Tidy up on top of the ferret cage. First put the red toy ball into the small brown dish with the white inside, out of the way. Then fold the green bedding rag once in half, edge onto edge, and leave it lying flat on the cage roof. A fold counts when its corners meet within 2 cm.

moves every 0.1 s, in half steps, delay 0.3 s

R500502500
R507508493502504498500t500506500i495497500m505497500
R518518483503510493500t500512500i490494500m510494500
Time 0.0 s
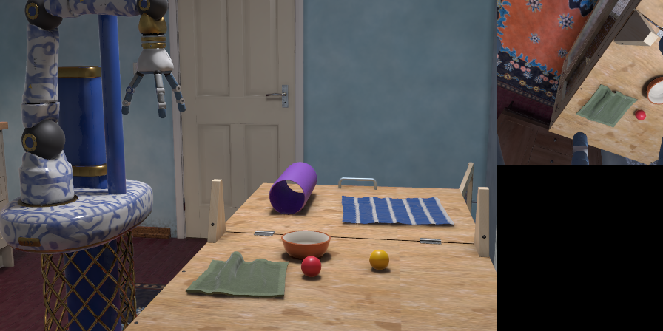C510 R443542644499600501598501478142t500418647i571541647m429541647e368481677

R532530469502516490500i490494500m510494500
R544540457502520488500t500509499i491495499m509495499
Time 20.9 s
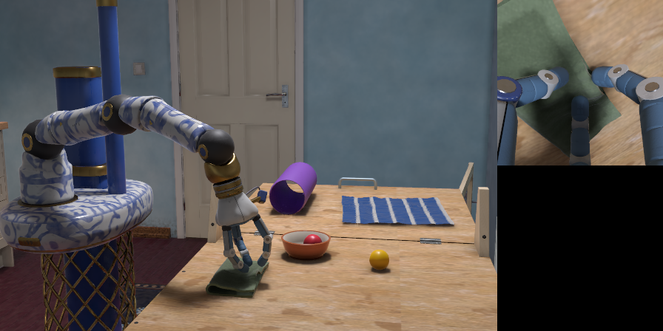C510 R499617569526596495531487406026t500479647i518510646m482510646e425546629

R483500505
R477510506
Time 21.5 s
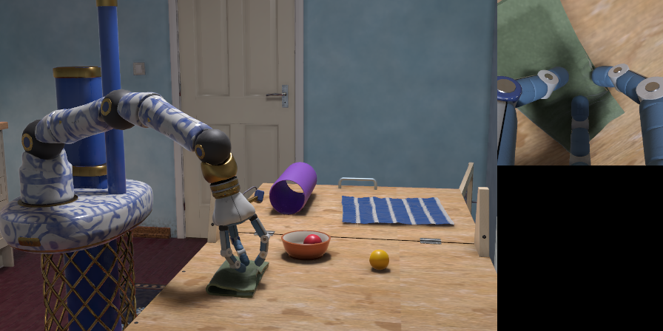C510 R496617570526596495531487406026t500479647i518510646m482510646e424540630

R500514500
hold
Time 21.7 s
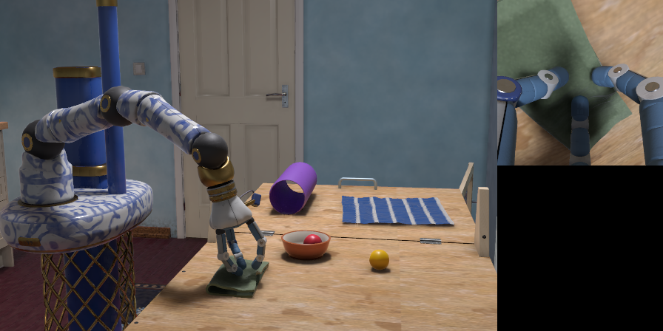C510 R495619570526596495531487406026t500479647i518510646m482510646e423539631

hold
hold
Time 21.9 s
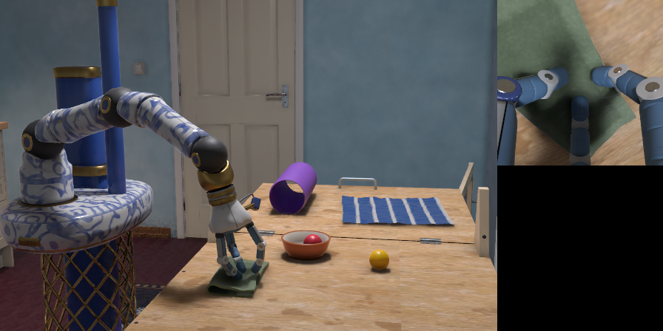C510 R495621570526596495531487406026t500479646i518510646m482510646e424540630

R500478502501500504500t500493500i505503500m494503500
R503450506501500508500t500486500i510506500m488507500
R510424513499502508500t500483500i514508500m485509500
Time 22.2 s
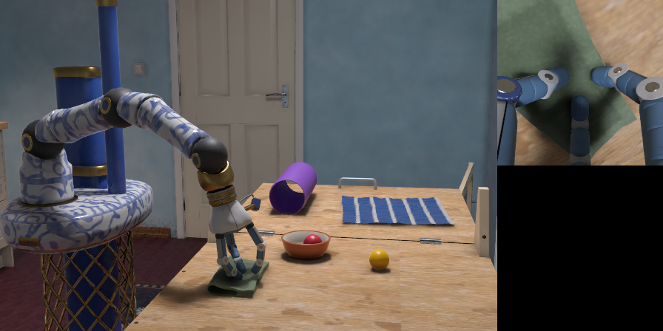C510 R495621570526596495531487406026t500479646i518510646m482510646e424540630

R515412520495502505500t500485500i513508500m487508500
R523408531492502501500t500492500
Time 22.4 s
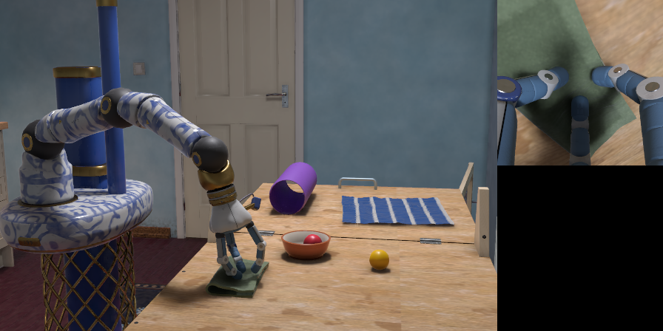C510 R495617570524597495531488406031t500476647i520512646m480511646e424540631

R528412540492502499500i505503500
R531426544492500499500t500499500
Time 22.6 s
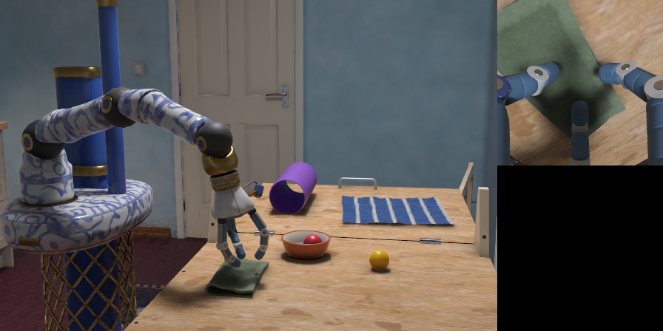C510 R496608572521597494531488406052t500465647i529516647m471517647e424537633

R531440544491500497500
R526454538493500497500
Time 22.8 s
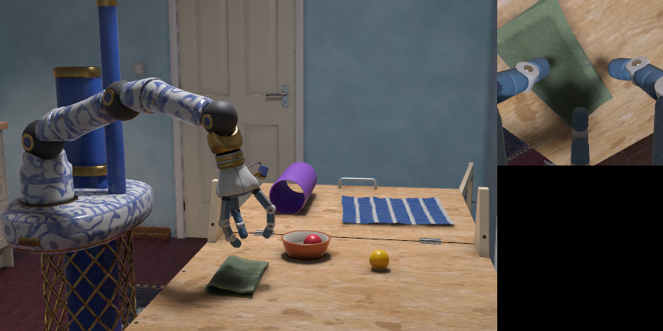C510 R498600574521597492530485406063t500460647i533519647m466520647e425535635

R521466529495500497500
R510484515
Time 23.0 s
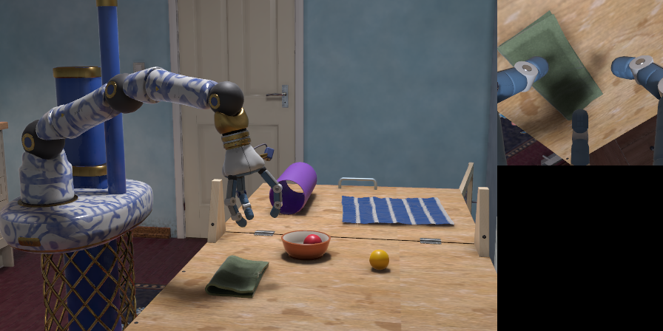C510 R503590580522597488530481406065t500459647i535520647m465520647e426530641

hold
hold
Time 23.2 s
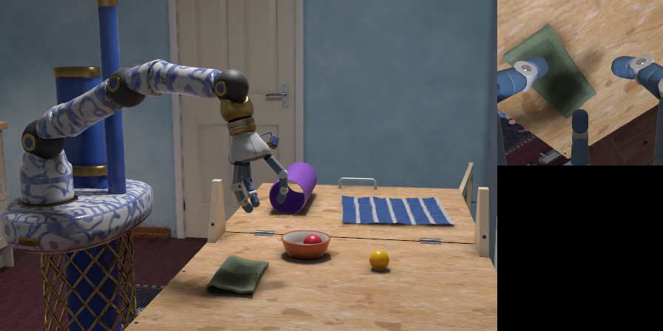C510 R506585584523596485530479407066t500459647i535520647m465520647e426528643

hold
hold
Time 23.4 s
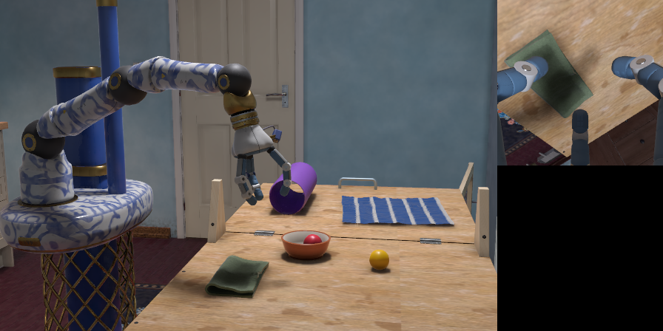C510 R507584585524596485529478407066t500459647i535520647m465521647e426528644

hold
hold
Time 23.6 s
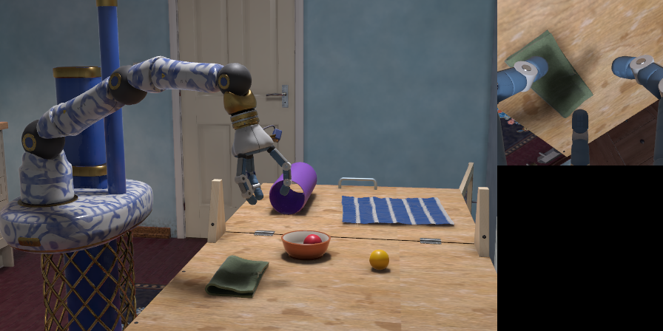C510 R507584585524596485529478407066t500459647i535520647m465521647e426528643

hold
hold
